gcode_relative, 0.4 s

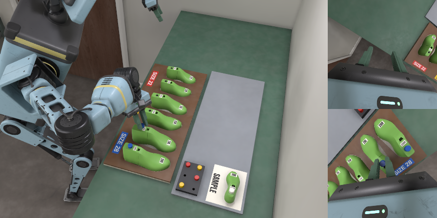R 432 -301 124, 23 -27 -94, -76 -65 0, 17. L 520 347 188, 42 0 -91, 0 -100 0, 53. Base. Camera 483 -1098 1099, 3 67 -74, 100 -4 0

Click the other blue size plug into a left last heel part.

T1 G91 G1 X-11.0 Y13.4 Z-9.9 A0.0 B0.0 C0.0 S0.0
